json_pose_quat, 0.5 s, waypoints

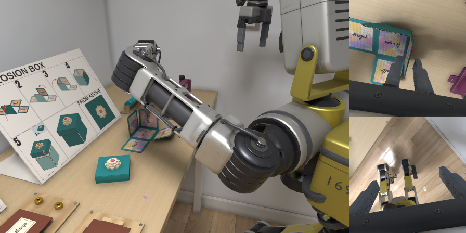R 358 -187 292, 0 0 -100, 0 -100 0, 110. L 542 113 78, -3 3 -100, 57 -82 -4, 21. Base. Camera -167 557 462, 70 -55 -45, -62 -78 0
{"right": {"position": [0.358, -0.187, 0.292], "rotation": [0.001, -1.000, 0.000, -0.001], "gripper": 0.110}, "left": {"position": [0.542, 0.113, 0.078], "rotation": [0.019, -0.954, -0.299, 0.008], "gripper": 0.021}, "base": [0.000, 0.000, 0.000]}

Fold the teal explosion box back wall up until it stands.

{"left": {"position": [0.529, 0.111, 0.100], "rotation": [0.052, -0.972, -0.227, -0.013]}}
